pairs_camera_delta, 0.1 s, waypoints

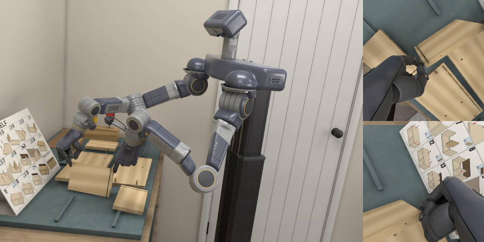R -437 169 1383, 6 92 38, -86 24 -45, 0, tips 21 44 80, 17 48 125, 6 44 75, -10 40 66, -22 39 60. L -227 143 1374, -14 23 96, 32 -91 26, 0, tips 33 -78 95, 27 -109 122, 5 -40 64, -10 -38 59, -22 -37 54. Base. Camera 678, 10 -96 -25

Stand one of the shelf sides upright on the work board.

R: position x=+4 y=-2 z=-5 rotation rx=+8.1 ry=+1.0 rz=-1.7 thumb thumb_x=+0 thumb_y=+0 thumb_z=+1 index index_x=+2 index_y=-11 index_z=-4 middle middle_x=+0 middle_y=+0 middle_z=+0 ring ring_x=+0 ring_y=+0 ring_z=+0 little little_x=+0 little_y=-1 little_z=+1 | L: position x=-3 y=-8 z=-10 rotation rx=+8.4 ry=+1.3 rz=+0.9 thumb thumb_x=+0 thumb_y=+0 thumb_z=+0 index index_x=+10 index_y=-1 index_z=-1 middle middle_x=+0 middle_y=+0 middle_z=+0 ring ring_x=+0 ring_y=+0 ring_z=+0 little little_x=+0 little_y=+0 little_z=+1 | base forward=+0 left=+0 turn_left=+0.0
